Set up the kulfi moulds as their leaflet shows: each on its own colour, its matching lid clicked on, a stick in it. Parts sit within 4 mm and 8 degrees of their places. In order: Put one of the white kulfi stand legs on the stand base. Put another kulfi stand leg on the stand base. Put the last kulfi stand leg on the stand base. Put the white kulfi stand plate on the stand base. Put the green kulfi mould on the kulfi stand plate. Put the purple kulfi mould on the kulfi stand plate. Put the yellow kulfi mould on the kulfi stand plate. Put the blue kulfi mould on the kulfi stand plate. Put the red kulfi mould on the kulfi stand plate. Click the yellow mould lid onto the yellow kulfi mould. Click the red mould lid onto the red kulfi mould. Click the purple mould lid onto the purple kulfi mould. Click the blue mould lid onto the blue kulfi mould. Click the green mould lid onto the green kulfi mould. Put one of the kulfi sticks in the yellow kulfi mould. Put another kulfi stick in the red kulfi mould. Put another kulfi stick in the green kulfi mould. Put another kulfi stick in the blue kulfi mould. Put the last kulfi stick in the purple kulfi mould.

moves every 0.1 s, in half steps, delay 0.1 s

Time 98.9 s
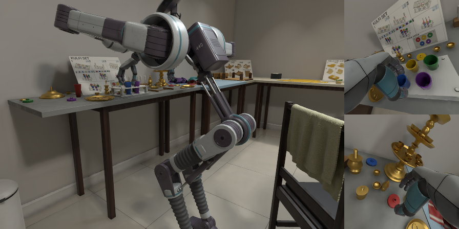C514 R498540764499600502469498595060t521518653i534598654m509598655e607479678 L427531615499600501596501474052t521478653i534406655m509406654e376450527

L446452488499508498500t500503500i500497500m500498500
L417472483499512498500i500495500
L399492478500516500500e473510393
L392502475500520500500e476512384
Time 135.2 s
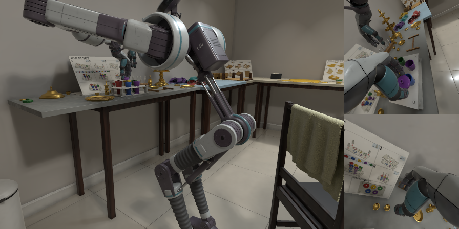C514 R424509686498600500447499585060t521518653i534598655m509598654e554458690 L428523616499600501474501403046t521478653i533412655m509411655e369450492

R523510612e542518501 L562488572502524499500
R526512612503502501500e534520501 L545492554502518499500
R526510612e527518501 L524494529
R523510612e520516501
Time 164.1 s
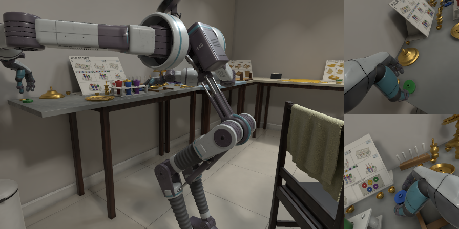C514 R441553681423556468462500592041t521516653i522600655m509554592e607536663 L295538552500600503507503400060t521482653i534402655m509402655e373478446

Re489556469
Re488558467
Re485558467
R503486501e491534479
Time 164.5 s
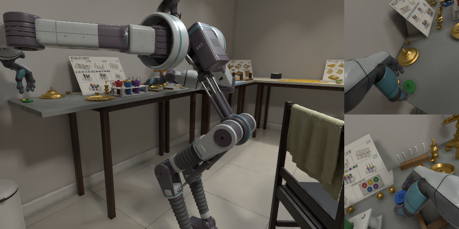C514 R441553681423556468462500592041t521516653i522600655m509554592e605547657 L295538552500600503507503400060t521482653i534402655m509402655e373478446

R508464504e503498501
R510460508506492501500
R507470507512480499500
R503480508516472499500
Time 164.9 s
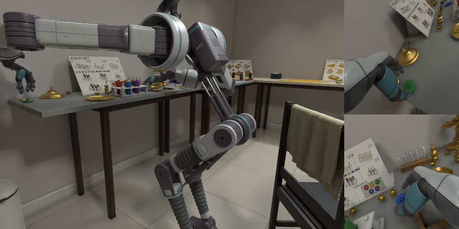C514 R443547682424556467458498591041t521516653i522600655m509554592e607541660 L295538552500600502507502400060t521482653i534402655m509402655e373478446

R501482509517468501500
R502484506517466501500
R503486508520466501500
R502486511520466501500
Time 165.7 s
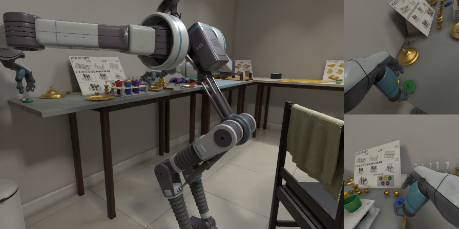C514 R444541684444568453423477559041t521516653i522600655m509554592e607514673 L295538552500600502507502400060t521482653i534402655m509402655e373478446

hold
R500498500502496499500
hold
R500500500500500500500
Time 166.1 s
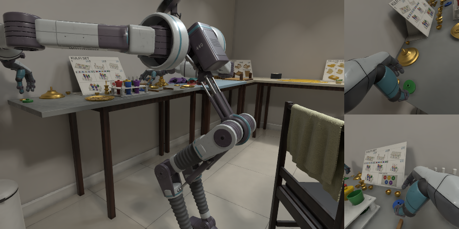C514 R444540684448570451418475551041t521516653i522600655m509554592e606516673 L295538552500600502507502400060t521482653i534402655m509402655e373478446

hold
hold
Rt500499500i500503500m500500502
Rt500491501i503511501m499503519
Rt500481501i506522501m498520545
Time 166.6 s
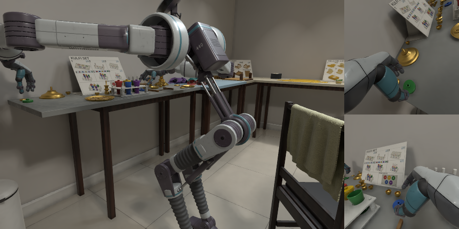C514 R444540684448570451418475552042t521515653i522601655m509554594e606516673 L295538552500600502507502400060t521482653i534402655m509402655e373478446

Rt501477500i508521500m499559557
Rt500479498i508517498m501570542
Ri507509498m502550517
Rm502526501
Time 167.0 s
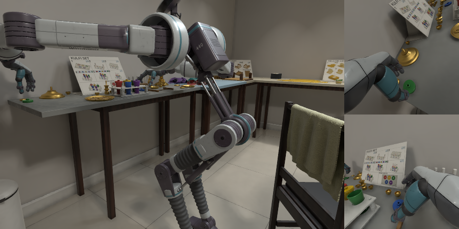C514 R444540684448570451418475551109t521490653i530624655m508614655e606516673 L295538552500600502507502400060t521482653i534402655m509402655e373478446

Rm501511500
hold
Ri500499500m500498500
R497500499506490501500t500503501i500496500m500492500
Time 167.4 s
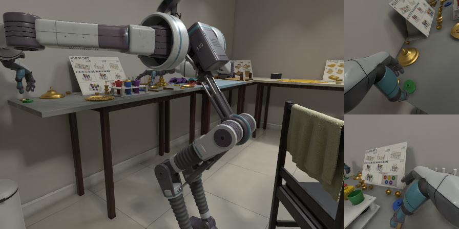C514 R444540684448570451418475552119t521487652i534628654m509630655e606516673 L295538552500600502507502400060t521482653i534402655m509402655e373478446

R494498499514476500500t500507501i500493500m500489500
R492498498519468500500t500510501i500494499m500489500
R491498497519466500500t500511500i500495498m500489500
R492498496519466500500t500510500i500494499m500489500
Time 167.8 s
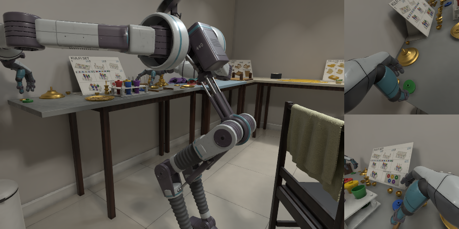C514 R444540684456575451411470534102t521495653i533618655m509618655e599524674 L295538552500600502507502400060t521482653i534402655m509402655e373478446

R493496497519466500500t500511500i500493500m500489500
R493496497521466498500t500511500i500490500m500489500
R493498497521466498500t500512500i500489500m500489500
R493498497521466498500t500511500i501489500m500495500
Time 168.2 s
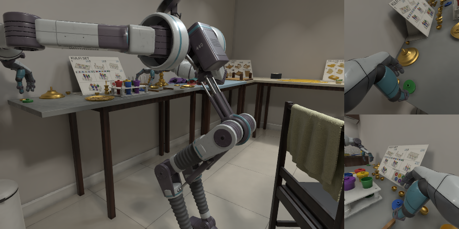C514 R443540683468582453406467507077t521508653i533608655m509604655e588530676 L295538552500600502507502400060t521482653i534402655m509402655e373478446

R492498496519466500500t501500500i501500500m500499500e448504515
R492498496519466500500t500503500i500499500m500497500
R495496496521466498500t500499500i500498500m500498500
R495498496521466498500t500504500i500495500
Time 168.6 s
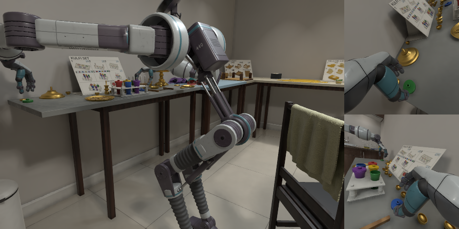C514 R442540683478588458408468480067t522514653i534603655m509599655e578531678 L295538552500600502507502400060t521482653i534402655m509402655e373478446

R494498494521466498500t500501500i500500499
R494498494521466498500t500505500i500499500m500498500
R494496494521466498500t500501500i500498500m500500499
R495498496519466500500t500502500i500498501m500499500
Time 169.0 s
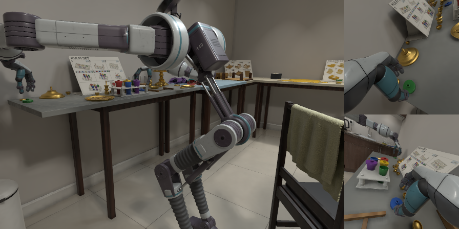C514 R441540682488594468416473453062t522517653i534601654m509597655e567531681 L295538552500600502507502400060t521482653i534402655m509402655e373478446

R494498494518466498500i500498500m500501500
R494498494521466498500
R494496494521466498500
R496498493521466498500
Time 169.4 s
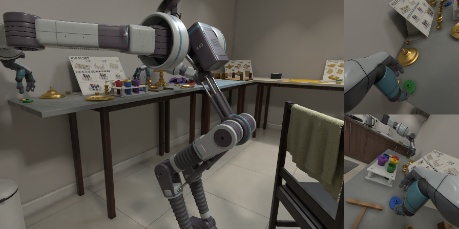C514 R441539682494598480430482431060t522518653i534598655m509598654e557529683 L295538552500600502507502400060t521482653i534402655m509402655e373478446

R496498493521466498500
R496498493521466498500
R493498493521466498500
R494498494513476498500
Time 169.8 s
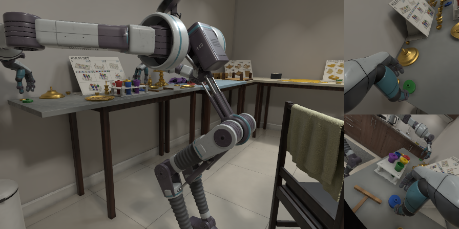C514 R440539681498600494449493414060t522518653i534598655m509598654e549527684 L295538552500600502507502400060t521482653i534402655m509402655e373478446

R499500498506490498500
hold
hold
Re504494502
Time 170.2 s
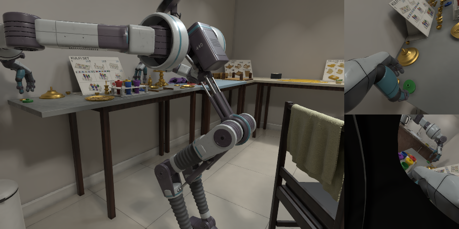C514 R440539681499600498456498410060t522518653i534598655m509598654e547526684 L295538552500600502507502400060t521482653i534402655m509402655e373478446

Re511478509
Re520460516
Re524448518
Re524444518
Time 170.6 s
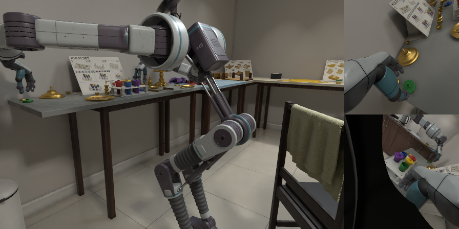C514 R439539681499600498456498410060t522518653i534598655m509598654e550519687 L295538552500600502507502400060t521482653i534402655m509402655e373478446

Re523446516
Re519448514
Re518448512
R501498502e517448511
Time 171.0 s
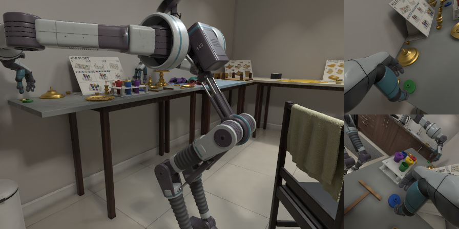C514 R439539680499600498456498410060t522518653i534598655m509598654e554508690 L295538552500600502507502400060t521482653i534402655m509402655e373478446

Re514448510
Re513450508
Re512452507
R498500501501500502500e511454505
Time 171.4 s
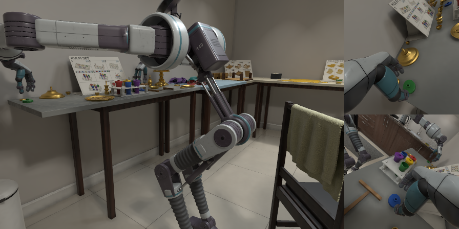C514 R439539681499600498456498410060t522518653i534598655m509598654e556498691 L295538552500600502507502400060t521482653i534402655m509402655e373478446

Re508454504
Re505456504
Re502454503
Re504454502
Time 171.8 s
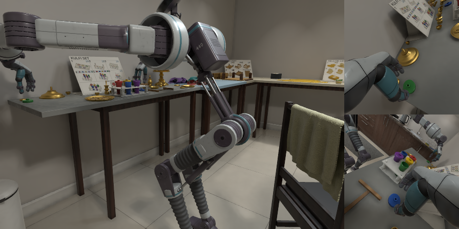C514 R439539681499600499456498410060t522518653i534598655m509598654e557488692 L295538552500600502507502400060t521482653i534402655m509402655e373478446

Re501454502
Re498456501
R501498502e500458500
Re497458499
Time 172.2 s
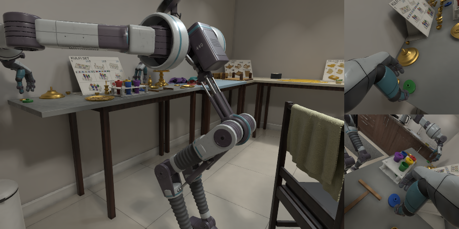C514 R439539681499600498456498410060t522518653i534598655m509598654e557479692 L295538552500600502507502400060t521482653i534402655m509402655e373478446

Re498452497 Le500494500
Re496454498
Re495452496 Le500500500
Re492456496
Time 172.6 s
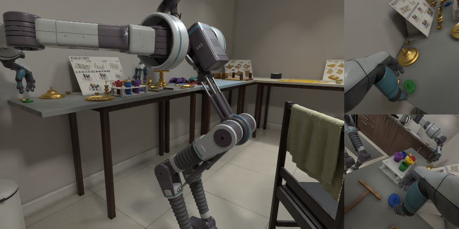C514 R439539681499600498456498410060t522518653i534598655m509598654e556470692 L295538552500600502507502400060t521482653i534402655m509402655e373478446

Re489454495
Re492466496
hold
hold
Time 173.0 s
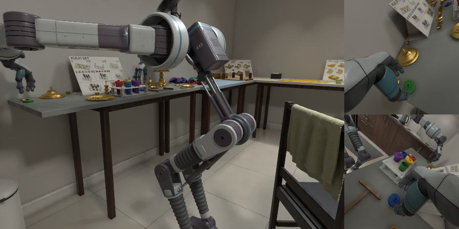C514 R439539681499600498456498410060t522518653i534598655m509598654e555463691 L295538552500600502507502400060t521482653i534402655m509402655e373478446

hold
hold
hold
R499522498
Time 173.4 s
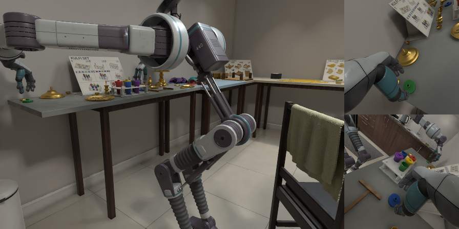C514 R439539681499600498456498410060t522518653i534598655m509598654e555463691 L295538552500600502507502400060t521482653i534402655m509402655e373478446

R501544497e492514503
R501556497e492516503
R499552498498500501500t500501500i500498500m500498500e492518503
R502546499t500505500i500495500m500495500e492518503
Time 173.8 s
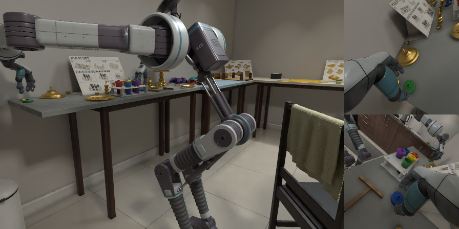C514 R439549680499600498456498410060t522518653i534598655m509598654e553466692 L295538552500600502507502400060t521482653i534402655m509402655e373478446

R502534499t500508500i500491500m500492500
R500516500t500511500i500494500
R500508500t500504500i500495500m500495500
Rt500499500i500499500m500499500
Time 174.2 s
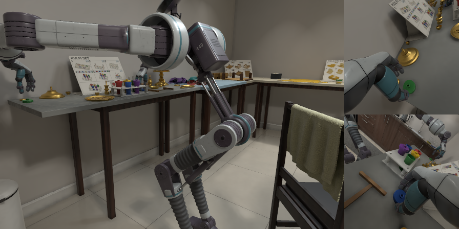C514 R439552680499600498456498410047t522523654i534590655m509591655e553468692 L296538552500600503507503400060t521482653i534402655m509402655e373478446

Rt500502499i500498499m500498499
R500504500t500504499
R501502502t500505500i500498500m500498500
R500496500t500505500m500498500
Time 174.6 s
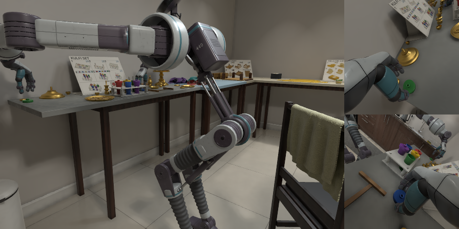C514 R439553680499600498456498410047t522523653i534589654m509590654e553468692 L295538552500600502507502400060t521482653i534402655m509402655e373478446

R500490500
R500484500t500505499i499497499m500497499
R502478499m500496499
R502472499
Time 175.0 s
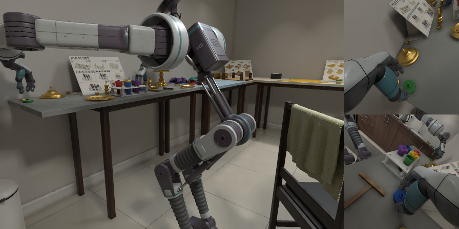C514 R439550680499600498456497410046t522523653i533589654m509590654e554467692 L295538552500600502507502400060t521482653i534402655m509402655e373478446

R500472500e503484498
R498482501
hold
R500502500
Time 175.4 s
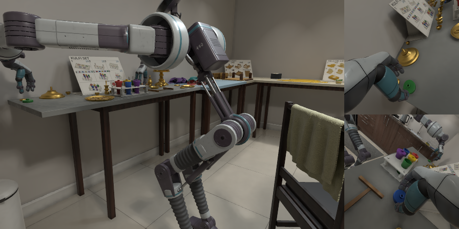C514 R439546680499600498456497410046t522523653i533588654m509589654e554465692 L295538552500600502507503400060t521482653i534402655m509402655e373478446

hold
R500494500
R500470500
R499440496
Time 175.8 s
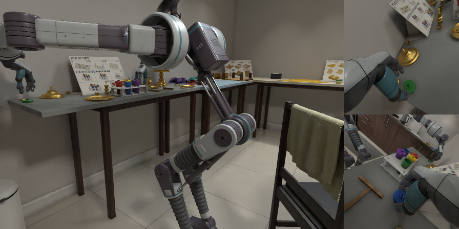C514 R439544680499600497456497410046t522523653i533588654m509589654e555465691 L295538552500600502507502400060t521482653i534402655m509402655e373478446

R496414483e508468494
R492406467e504458492
R488420438500496500500e497472495
R483442416500492500500e490494499
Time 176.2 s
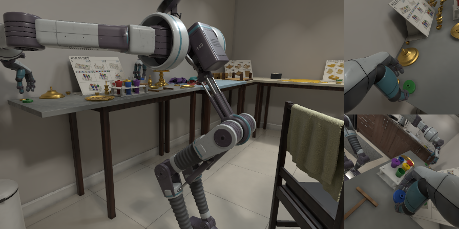C514 R438526673498600498457498410046t522523653i533588654m509589654e556458690 L295538552500600502507503400060t521482653i534402655m509402655e373478446

R480470398499490498500e481498500
R480488393499490498500e468492499
R478496390500488500500t499506499i500498500e463488498
R478498390500488500500e455486496
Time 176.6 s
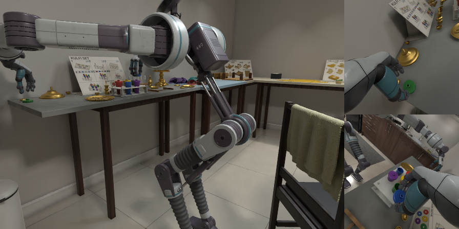C514 R434522652499600499464499407046t522523653i533589654m509589654e550456690 L295538553500600502507502400060t521482653i534402655m509402655e373478446

R479498389500488500500e451482494
R479498389498488501500e447480492
R479498389498488501500e444482491
R480498393498490501500e443482490
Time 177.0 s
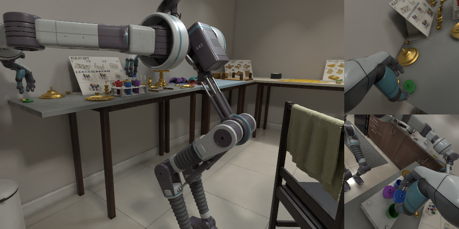C514 R430522629500600499472499404045t521523653i534589654m509589654e539452689 L295538552500600502507502400060t521482653i534402655m509402655e373478446

R483498408498492501500e450484490
R486498432
R493498464498498501500
R497498488
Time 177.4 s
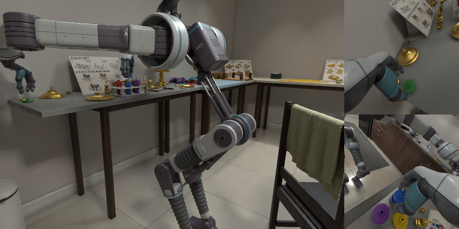C514 R427521614500600499475499403045t521523653i534589654m509589654e530449687 L295538552500600502507502400060t521482653i534402655m509402655e373478446

hold
hold
R500518500497500499500 L500522500
R500534500496500498500 L500544500
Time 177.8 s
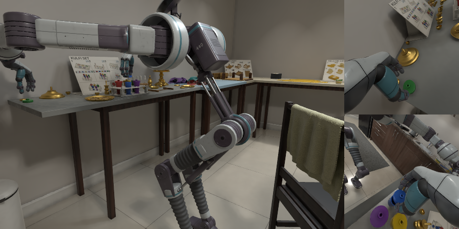C514 R427522614499600498475498403045t521523653i534589654m509589654e530450687 L295539553500600503507503400060t521482653i534402655m509402655e373478446

R500538500e492516503 L500558500e498514504
R498528501 L499554503t500498500i500502500m500502500e499514503
R500520500 L500542500t500495500i500505500m500505500e499512503
R503516501 L502534499t500491500i500509500m500509500e498514504
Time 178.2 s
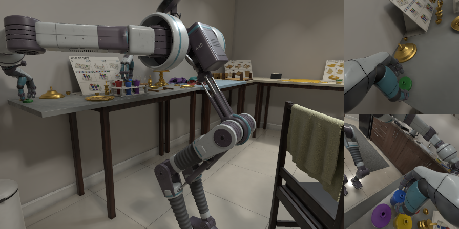C514 R427529614500600497475497403045t521523653i534589654m509589654e529453687 L295551553500600502507502400056t521480653i534404655m509404655e373482447

R500514500 L500516500t500494500i500506500m500502500e502506499
R500518500 Li500502500m500502500e500502500
Lt501495499i500501499m500501499
Rt501505500 Lm500503499
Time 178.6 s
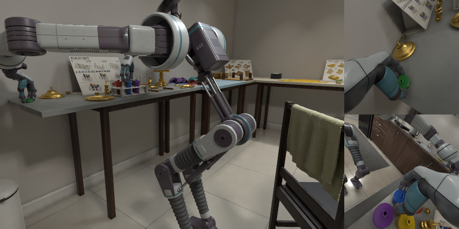C514 R427531614500600497475497403046t521523653i534589654m509590654e528454688 L295552553500600502507502400048t521477653i534409655m509408655e373482447

L500504500
L500500500i500502500
L500496500
L500490500
L500482500
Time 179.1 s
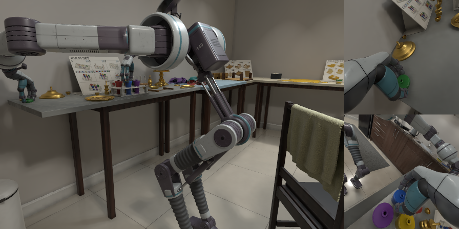C514 R427531614500600497475497403046t521523653i534588654m509589654e529454688 L295551553500600502507502400046t521476653i534409654m509409654e373482447

L498476501
R501506502 L498474501
L498474501
L500484500
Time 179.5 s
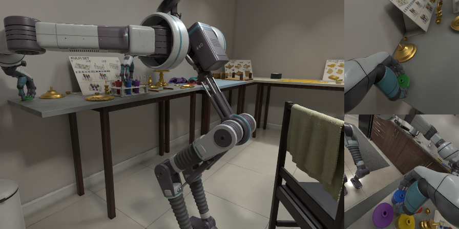C514 R427531614500600497475497403046t521523653i534588654m509589654e529454688 L295547553500600503507503400046t521476653i534409654m509409654e373480446

L501494502
hold
hold
Rt502509499i500497500m500496499
Rt502518497i499492499m500492498 L500500500
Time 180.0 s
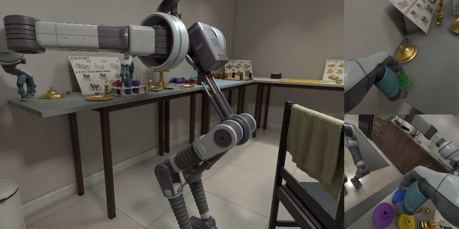C514 R427531614500600497475497403046t521523653i534588654m509589654e529454688 L295545553500600503507503400046t521476653i534409654m509409654e373480446

Rt503528494i499487498m499487496
Rt503530493i498486497m499485496
Rt503530493i498485497
R500506500
R500508500m500485495
R500512500
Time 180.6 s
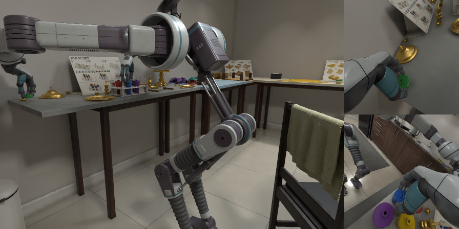C514 R427531614500600497475497403043t522525653i534587655m508588654e529454688 L296545553500600503507503400046t521476653i534409654m509409654e373480446

R501516502
R501520502
R501522502
R500524500
R501524502
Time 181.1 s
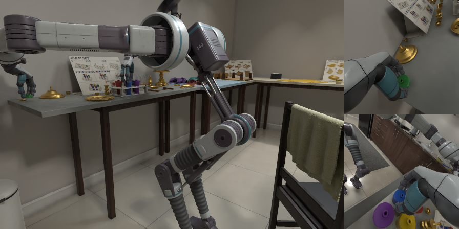C514 R427532614500600497475497403043t522525653i534587655m508588654e528455688 L296545552500600503507503400046t521476653i534409654m509409654e373480446

R501524502
R501522502
R499512503
R499502503
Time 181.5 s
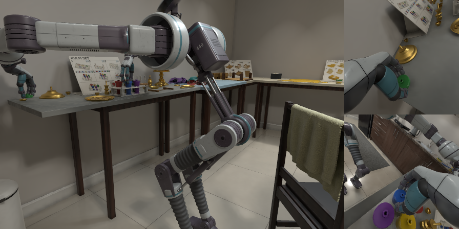C514 R427532614500600497475497403043t522525653i534587655m508588654e528455688 L296545552500600503507503400046t521476653i534409654m509409654e373480446

hold
R500504500
hold
hold
R500502500t501523495i499489497m501490497 L502474503
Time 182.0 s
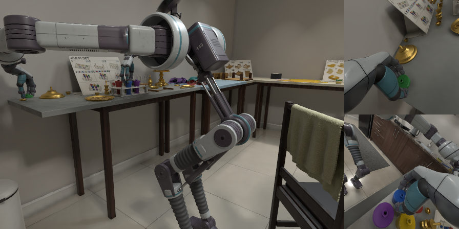C514 R427532614500600497475497403043t522524653i534587655m508588654e529455688 L296545553500600503507503400046t521476653i534409654m509409654e373480446

R500500500t500508499i500496499m500496499 L511446509e504478492
Rt500499500i500501500m499500500e498490497 L534432526500498500500e508466487
Rm499500500 L561440541500494500500e510466482
Ri499501500m500501500 L579456554500488500500
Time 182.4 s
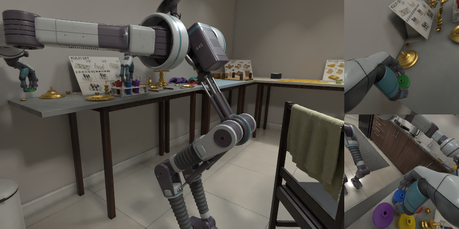C514 R427531614500600497475497403046t522522653i534588655m507589654e528454688 L302533557499600503509503400046t521476653i534409654m509409654e374474444

Rt501500500i500501500 L586478558502486499500
Rt500498500i500503500m501503500 L590488563502484499500
R498496501t500494500i500509500m501507500e500502500 L591492565502482499500e503480498
R500474500m501509500e503492498 L592492564500480500500e501474504
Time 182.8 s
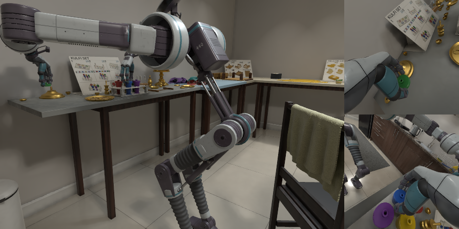C514 R427531614500600497475497403052t522520653i534592655m508592654e528454688 L321530570499600503521503402046t521476653i534409654m509409654e375471441

R502454506500502500500t500498500i500505500m501505500e511482498 L592492564500480500500e501476512
R504454536500510500500t500501500e533484502 L594490563502480499500e498478518
R506470570502522499500e555494507 L591492562501478497500e492476524
R510486594502532499500m500499500e569502510 L591494562501478497500e492478534
